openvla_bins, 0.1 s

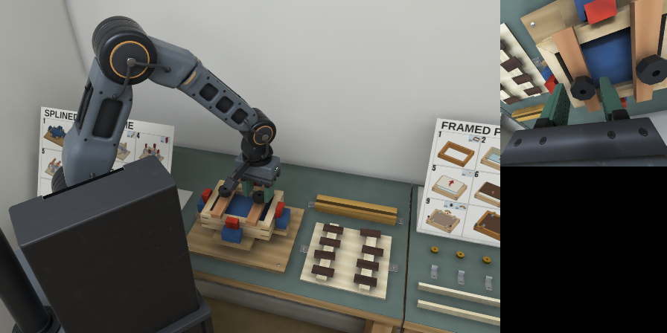R 21 63 1107, 4 79 61, -89 -24 38, 46. Base. Camera 882, -4 -79 -61

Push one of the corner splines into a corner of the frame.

128 121 122 128 128 128 124 128 128 128
